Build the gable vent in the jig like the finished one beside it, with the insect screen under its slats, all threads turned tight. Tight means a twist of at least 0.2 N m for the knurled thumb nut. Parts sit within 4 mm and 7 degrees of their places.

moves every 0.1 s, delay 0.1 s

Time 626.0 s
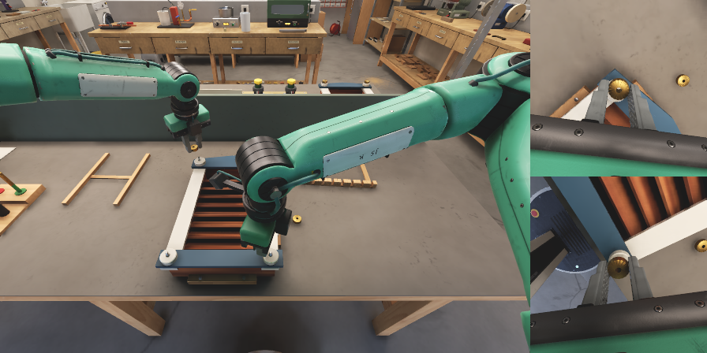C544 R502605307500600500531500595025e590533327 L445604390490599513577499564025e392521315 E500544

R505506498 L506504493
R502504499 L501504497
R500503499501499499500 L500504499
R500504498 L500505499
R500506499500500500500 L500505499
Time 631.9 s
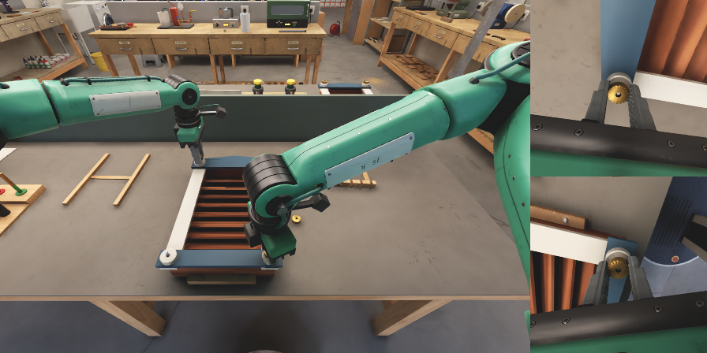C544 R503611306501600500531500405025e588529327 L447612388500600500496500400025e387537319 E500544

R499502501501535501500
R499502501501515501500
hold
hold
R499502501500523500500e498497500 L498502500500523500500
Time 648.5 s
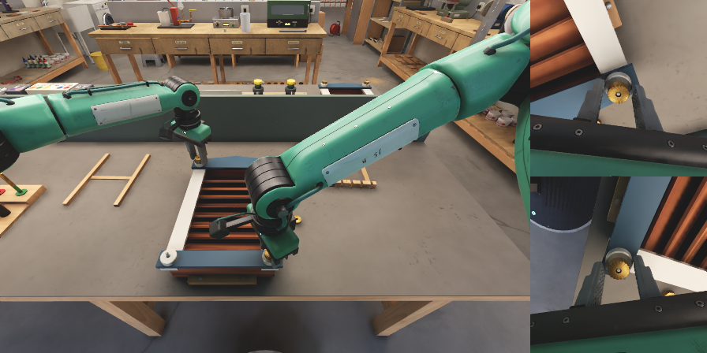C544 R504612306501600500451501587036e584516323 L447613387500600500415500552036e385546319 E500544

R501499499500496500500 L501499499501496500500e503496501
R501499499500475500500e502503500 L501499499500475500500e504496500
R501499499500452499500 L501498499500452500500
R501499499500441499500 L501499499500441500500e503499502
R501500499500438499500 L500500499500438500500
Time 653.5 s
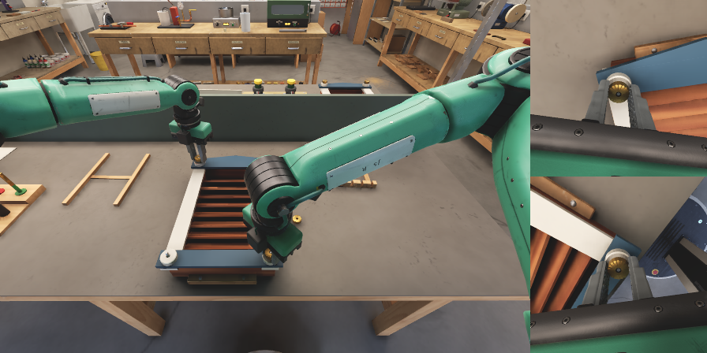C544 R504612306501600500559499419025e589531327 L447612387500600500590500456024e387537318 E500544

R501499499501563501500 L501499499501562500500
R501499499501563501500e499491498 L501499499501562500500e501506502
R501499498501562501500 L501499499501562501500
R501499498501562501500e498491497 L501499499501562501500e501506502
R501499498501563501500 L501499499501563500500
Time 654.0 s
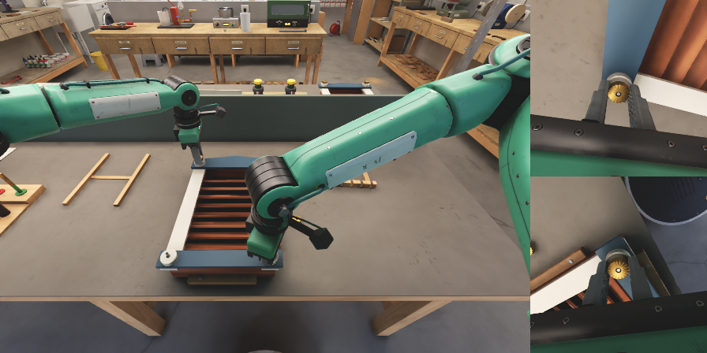C544 R504612306500600500452500412024e588527326 L447612387500600500501500400024e386540318 E500544

R501499498501563501500 L501499500501563500500e501507502
R501499498500562501500 L501499500501562500500e501503501
R501499498500562501500e496489497 L501499500501562500500
R501499498500562501500 L501499500501562500500
R501499498500562501500 L501499500501563500500
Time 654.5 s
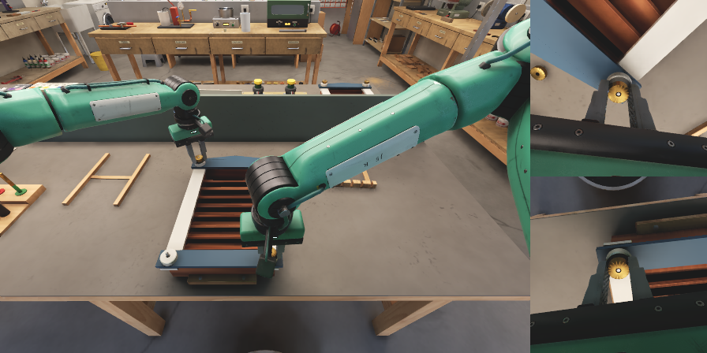C544 R504612306500600500400500505024e587521325 L447612387500600499411500455024e386542318 E500544

R501499498500562501500e496489496 L501499500501562500500e501506501
R501499498500558501500 L501499499501558500500
R500499499500537501500 L501499499501537500500
R500499499500515501500
L501499499500502500500
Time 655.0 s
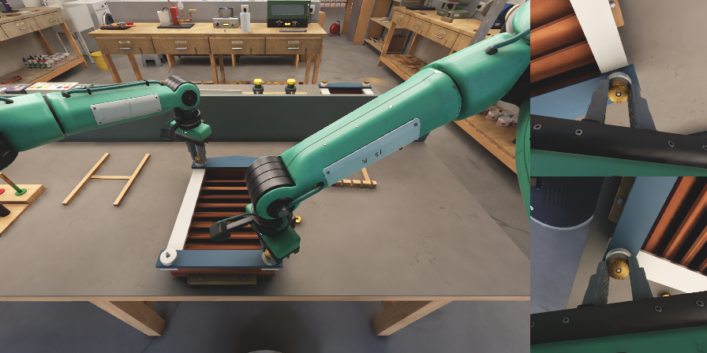C544 R504612306501600500449501586024e585516323 L447612387500600500413500550024e385545318 E500544

hold
hold
R500499499501499501512 L501499499500500500512
hold
R501499499500500500500
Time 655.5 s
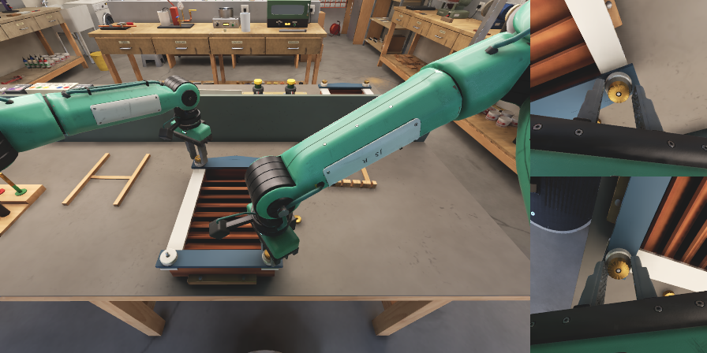C544 R504612306500600500451500587036e585516323 L447612387500600500414500552036e385545318 E500544

hold
R501500499500496500500 L501499499500496500500
R500500499500476500500 L501499499500475500500e503496501
R500499499500454500500 L501499499500453500500
R501499499500443499500e505512504 L500498499500441500500
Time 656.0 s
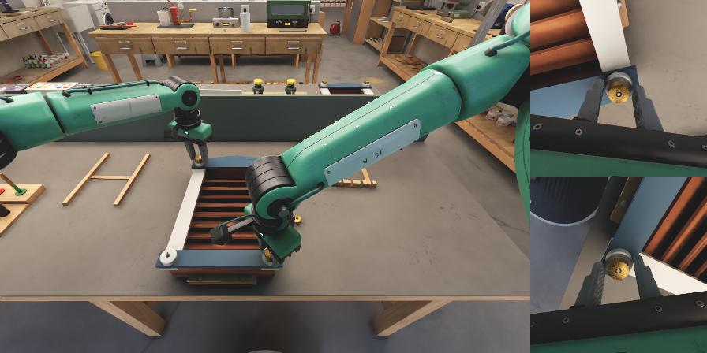C544 R504612306500600500433500574036e585516323 L447612387500600500405500531036e385545319 E500544

R501499499500440499500 L500499499500438500500
R501499498500440499500e504510503 L500499499500438500500e503496501
R501500498500441500500 L501499499500438500500
R501500499500440500500 L501498499500438500500e504496502
R501499499500440499500 L501498499500438500500e503496501
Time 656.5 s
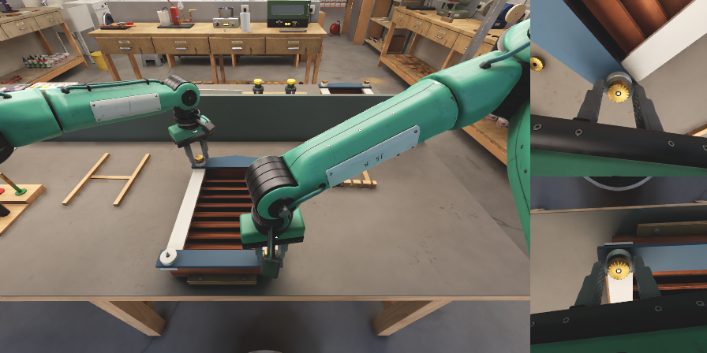C544 R504612306500600500403500476036e587522325 L447612387500600500430500428036e386542318 E500544

R500499500500440499500 L501499499500438500500e504494501
R500499499500440499500 L501499498500438500500
R501499499500441499500 L500499499500438500500e504497502
R501499499500440500500 L500498499500438499500e504495502
R500500499500440500500 L500498499500438499500
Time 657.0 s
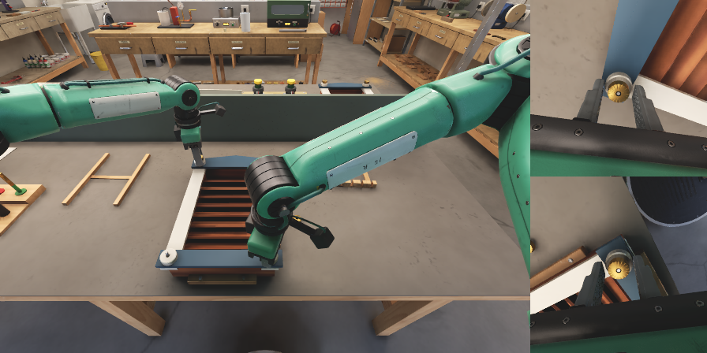C544 R504612306501600500475500403036e589527326 L447612387500600500534500406036e387540318 E500544

R500500498500440499500e502508502 L500499498500438500500e504495502
R500499499500440499500 L500499499499437500500
R501499499500440499500 L501499499500438500500e506493502
R501500499500440499500 L501499499500438500500
R501499499500441499500e502507501 L501498499500438500500e505493501
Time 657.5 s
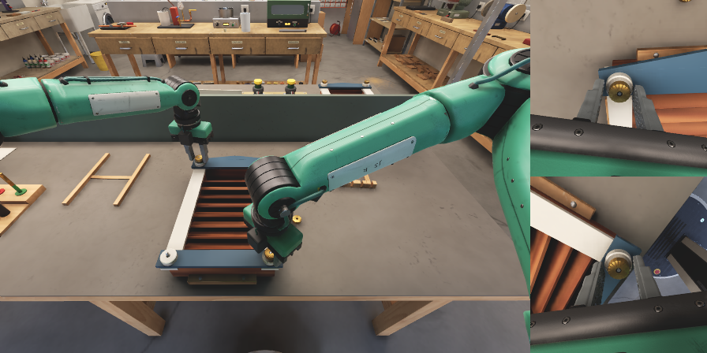C544 R504612306500600500574500433036e590531327 L447612387500600500599500490036e388536318 E500544

R501499499500441499500 L500498499500438499500
R500499499500440499500 L500498499500438500500e505493501
R500500498500440499500 L500499499500438500500
R500499499500440499500e502506501 L501499499500438500500e507492502
R501499499500440499500 L501499499500438499500
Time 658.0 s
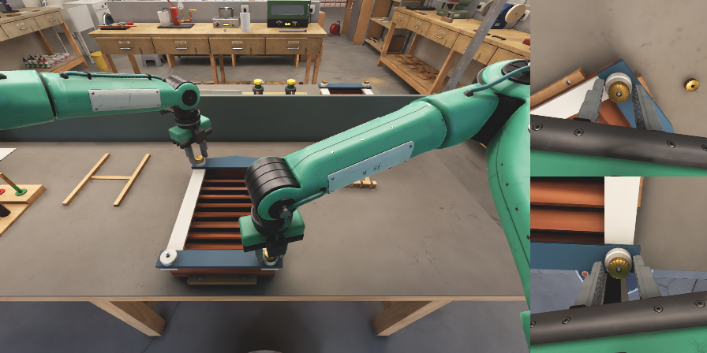C544 R504612306500600500594500533036e590535328 L447612387500600500553500585036e389532318 E500544

R501499499500444499500 L500498499500438500500e507491501
R501500499500464499500 L500499499500438500500
R500500499500486500500 L501498499500442500500e508491501
R500499499 L500499498500462500500
L500498499
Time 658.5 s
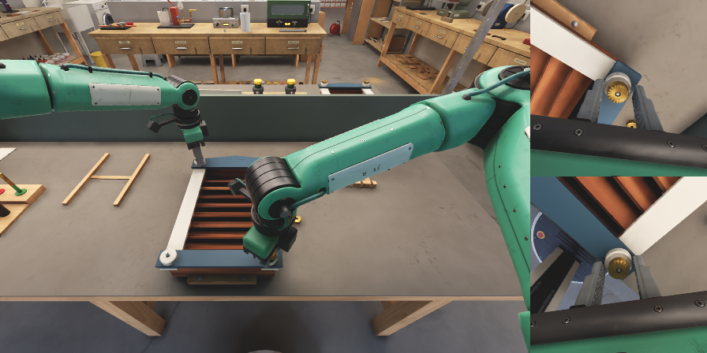C544 R504612306500600500555500583036e591537328 L447612387500600500452500587036e392527318 E500544

hold
L501499499500500500500
hold
hold
R501500499500500500464 L500499499500500500464
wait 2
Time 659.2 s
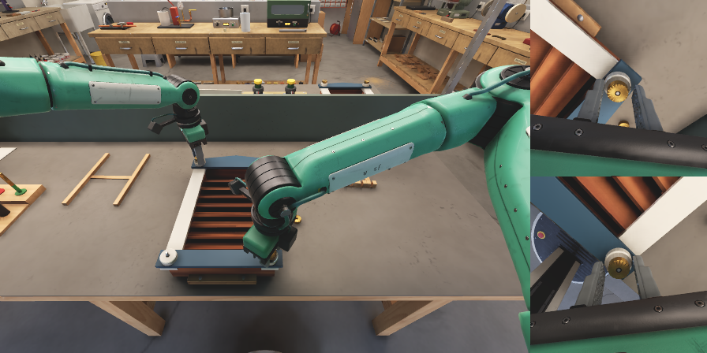C544 R504612306500600500556500583026e591537328 L447612387500600500447500585027e392526318 E500544

hold
R501499499500504500500 L500499499501504500500
R501499499500524500500e499495499 L500499499501525500500
R501499499500546500500 L500499499500548500500
R501499499500558501500 L500499499500560501500e498512503
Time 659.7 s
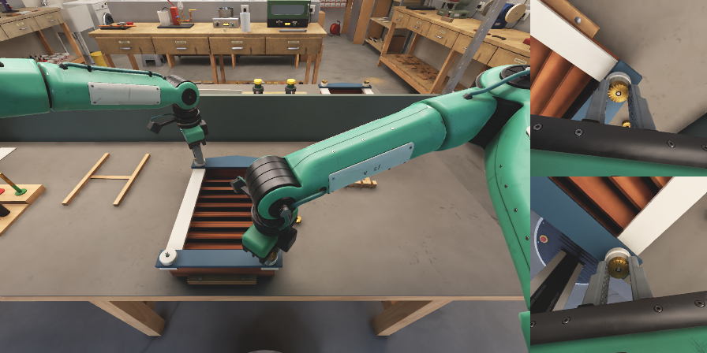C544 R504612306500600500566500575024e591536328 L447612387500600500459500591025e391527318 E500544

R501499499500559501500 L501499499500562501500
R501499499500559501500e500495499 L501499499500562500500e499510502
R501499499501560501500 L501499499500562500500
R501499499501560501500 L501499499501562500500e499509502
R501499499501560502500e500494498 L501499498501562500500
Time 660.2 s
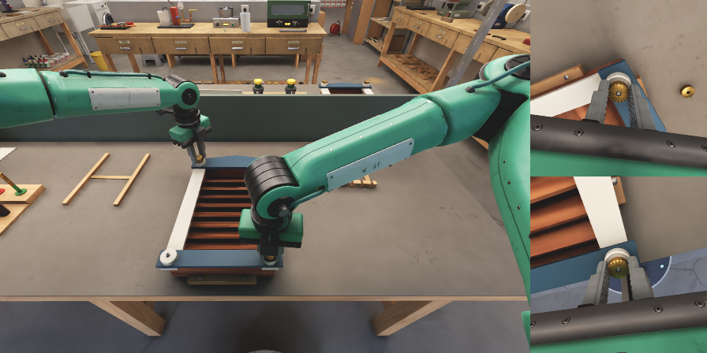C544 R504612306501600500598499480024e590533327 L447612387500600500563500578025e389532318 E500544

R501499499501559502500 L501499498500562500500
R501499499501560501500e500493498 L501499498500562500500e499510503
R500499499501560501500 L501499499500562500500
R501499499501560501500e500492498 L501499499501562500500e500508502
R501499499501560502500 L501499499501563500500
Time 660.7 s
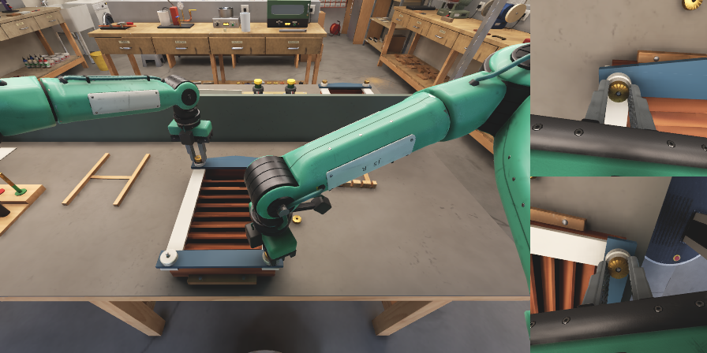C544 R504612306501600500528500404024e589530327 L447612387500600500597500478025e387536318 E500544

R501499498501561501500e499492498 L501499499500562500500e501507502
R500499498500561501500 L501499499500562501500
R500499498500561501500e498491498 L500499499501563500500e501507502
R501499499500561501500 L500499499501563500500
R501499499501561501500 L500499499501563500500e501506502
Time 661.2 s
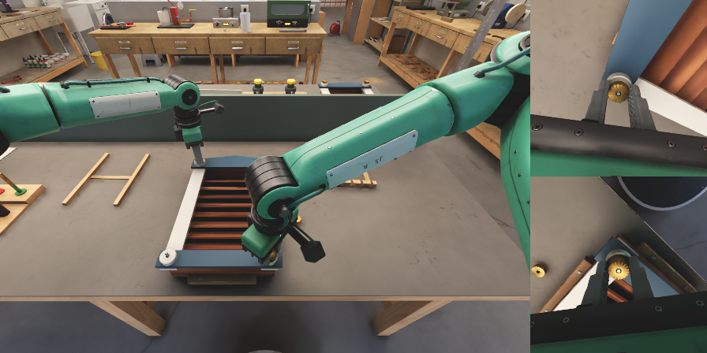C544 R504612305500600500429500429026e588525326 L447612387500600500522500403025e386540318 E500544

R501499500501561501500e497490497 L501499499500563500500
R501499500500561501500 L501499499500564500500
R501499500500561500500e496489497 L501499499501564500500e501507502
R501499500500557500500 L501499499501564500500
R501499499500537500500 L501499498501563501500e502504502
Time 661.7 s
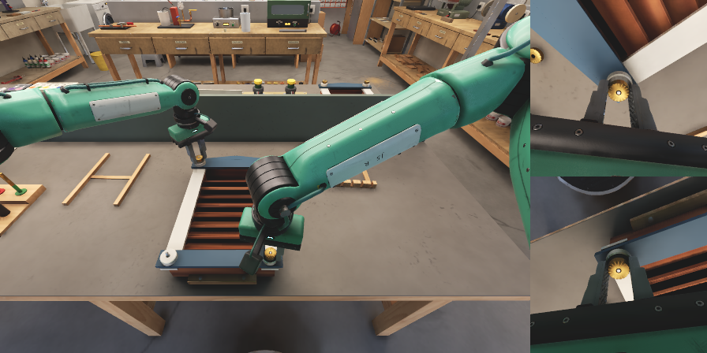C544 R504612306500600500404500529026e587520324 L447612387500600499422500438026e386542318 E500544

L501499499501559500500
L501499499500538500500
L501499499500515500500
hold
hold
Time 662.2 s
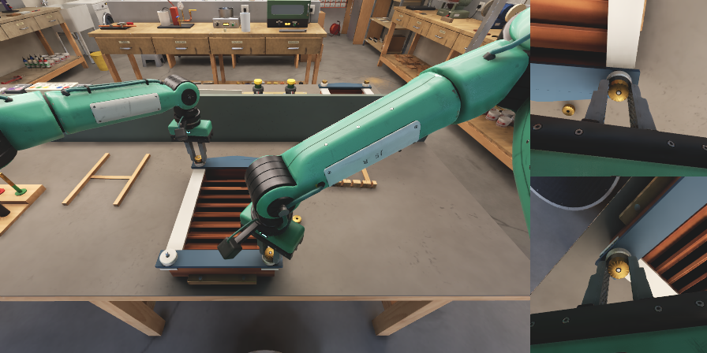C544 R504612306500600500418500558025e586518324 L447612387500600500400500510025e385544318 E500544

hold
hold
L502499498
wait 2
R501499499501509500500 L502499498500509500500
R501499499501515500500 L502499498500515500500e503500502
R501499499500512501500 L501499498500512500500
hold
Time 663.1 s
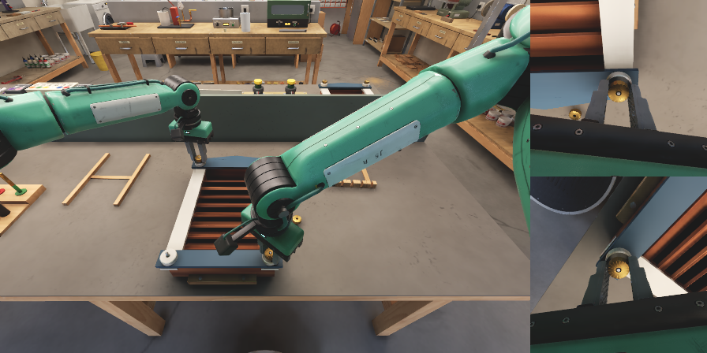C544 R504612306501600500426500567025e585518323 L447612387500600500402500522025e386544319 E500544

R501499499 L501499499500502500500
hold
hold
R501499499500501500515 L501499499500501500515
hold
hold
